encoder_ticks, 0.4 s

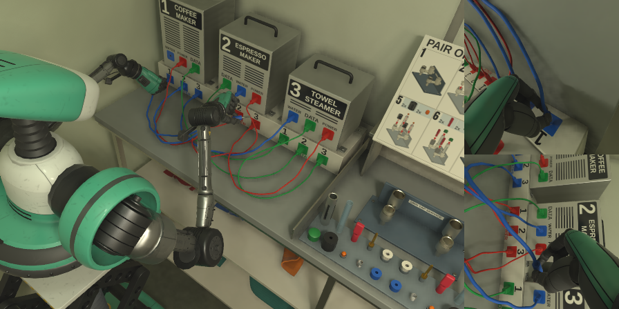R joints 34 13 -25 115 7 -76 -32, 577 -97 175, 63 -34 -70, 60 79 15, 3, tips 15 35 124, 16 59 126, 7 45 63, -10 43 56, -22 42 51. L joints 45 32 -16 63 63 -61 -145, 695 339 40, 90 11 -42, 15 82 56, 0, tips 17 -38 124, 17 -55 125, 6 -45 64, -10 -42 57, -21 -41 52. Torso joints 290. Base. Camera -223 -646 983, 58 40 -71, 60 -80 4
2440,2195,1760,3355,2131,1186,1685,3,15,35,124,16,59,126,7,45,63,-10,43,56,-22,42,51,2560,2407,1869,2767,2768,1358,404,0,17,-38,124,17,-55,125,6,-45,64,-10,-42,57,-21,-41,52,290,0,0,2048

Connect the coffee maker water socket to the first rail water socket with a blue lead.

2443,2194,1760,3347,2133,1190,1684,0,17,46,121,18,47,122,7,45,63,-11,44,55,-22,42,50,2583,2393,1863,2730,2768,1365,385,0,16,-52,119,19,-39,119,6,-45,63,-11,-43,56,-21,-42,51,290,0,0,2048
